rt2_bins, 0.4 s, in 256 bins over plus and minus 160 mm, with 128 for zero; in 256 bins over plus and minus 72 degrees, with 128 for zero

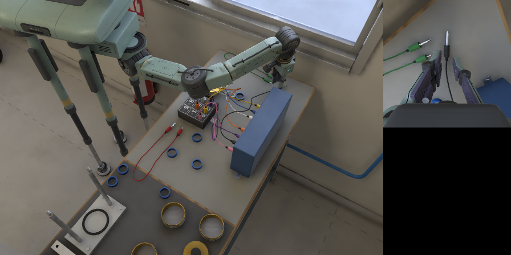R 849 100 963, 6 12 -99, 67 -74 -5, 21. Base. Camera 808 -895 1963, -20 54 -82, 95 31 -3

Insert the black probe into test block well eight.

0 127 130 99 128 128 127 210 128 128 128
